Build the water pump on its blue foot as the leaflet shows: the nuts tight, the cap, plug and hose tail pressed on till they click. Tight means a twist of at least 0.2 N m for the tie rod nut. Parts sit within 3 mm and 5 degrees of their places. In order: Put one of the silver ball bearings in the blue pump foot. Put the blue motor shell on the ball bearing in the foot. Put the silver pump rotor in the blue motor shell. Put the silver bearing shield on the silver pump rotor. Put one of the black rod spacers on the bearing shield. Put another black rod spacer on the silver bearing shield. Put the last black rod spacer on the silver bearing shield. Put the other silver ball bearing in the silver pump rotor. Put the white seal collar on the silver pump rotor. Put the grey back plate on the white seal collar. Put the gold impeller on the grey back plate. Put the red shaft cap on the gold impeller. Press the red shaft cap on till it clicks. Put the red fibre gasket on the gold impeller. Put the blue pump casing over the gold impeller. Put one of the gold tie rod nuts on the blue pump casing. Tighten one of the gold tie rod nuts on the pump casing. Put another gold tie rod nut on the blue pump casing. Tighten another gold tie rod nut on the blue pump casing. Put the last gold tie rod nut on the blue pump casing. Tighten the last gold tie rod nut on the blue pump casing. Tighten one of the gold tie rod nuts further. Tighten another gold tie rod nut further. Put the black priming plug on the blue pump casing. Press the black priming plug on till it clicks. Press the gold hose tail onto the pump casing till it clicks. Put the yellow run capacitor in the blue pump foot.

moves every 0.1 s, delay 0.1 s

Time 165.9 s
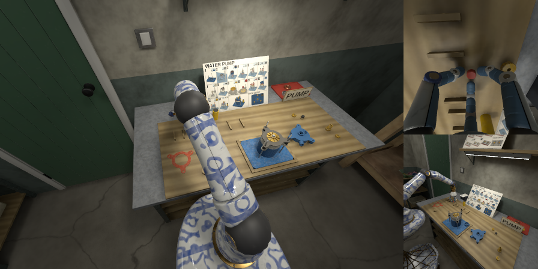C551 R479667404500600500531500595027t500479647i519511647m481511646e491568332

Rt500505500i496498500m504497500
Rt500505500i496498500m504497500
Rt500505500i496497500m504498500
Rt500501500i500499500m504498500
Rt500503498i496497498m504498498
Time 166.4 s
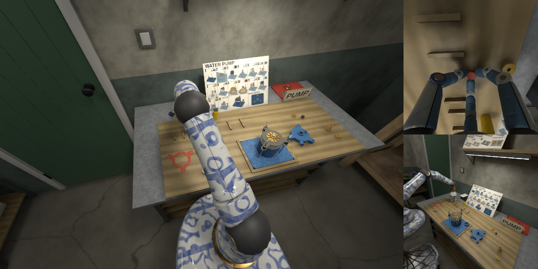C551 R479667404500600500531500595016t500485647i515509647m486508647e491568332

Rt500506496i492495495m507496495
Rt500510495i487493493m510494493
R501498500m510494494
R502487499t500508496
R506474497i489494494
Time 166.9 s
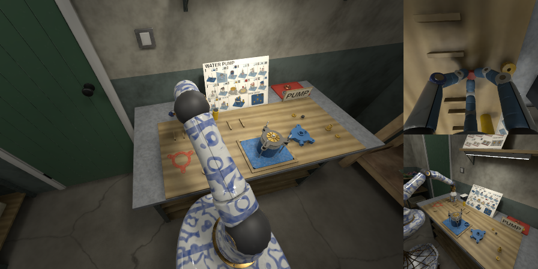C551 R479667404500600500531500595013t500486646i514508646m487507646e491568332

R519467492
R533466487t500506497i491495495m508496496
R542470484t500505498i492495496m507496497
R545474482t500506497i491495495m508496496
R547478481500500499500t500508497i490494495m510495496
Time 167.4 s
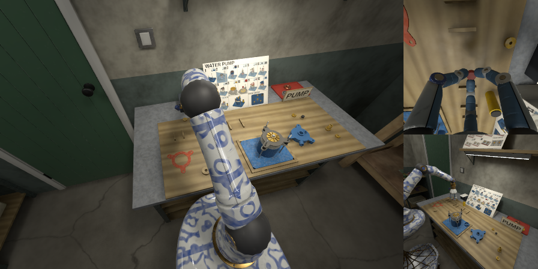C551 R491651399499600501530500595014t500486646i514508646m487507646e498555325

R548480481i489494494m510494494
R548481481
R548482481
R548483481t500508496m510495495
R549484481
